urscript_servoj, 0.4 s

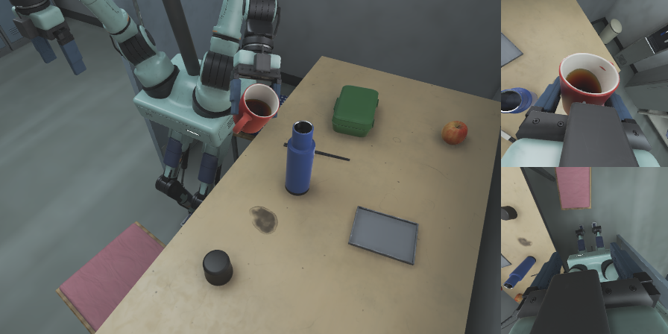R joints -47 21 2 61 -21 107 43, 297 10 446, 0 0 -100, 0 -100 0, 94. L joints 21 -48 -15 129 -11 34 8, 164 435 368, 66 30 -69, 63 -71 30, 78. Torso joints 284. Camera 650 740 845, -54 -36 -76, -51 86 -4
servoj([-0.8164, 0.3696, 0.0388, 1.0670, -0.3661, 1.8592, 0.7520]) # right
rq_move(0) # right
servoj([0.3679, -0.8378, -0.2536, 2.2519, -0.1932, 0.6006, 0.1414]) # left
rq_move(43) # left
set_torso([0.284])

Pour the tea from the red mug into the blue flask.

servoj([-0.8165, 0.3683, 0.0388, 1.0691, -0.3666, 1.8576, 0.7521]) # right
servoj([0.0993, -1.1509, -0.6365, 2.3670, -0.2691, 0.8353, -0.2542]) # left
rq_move(66) # left
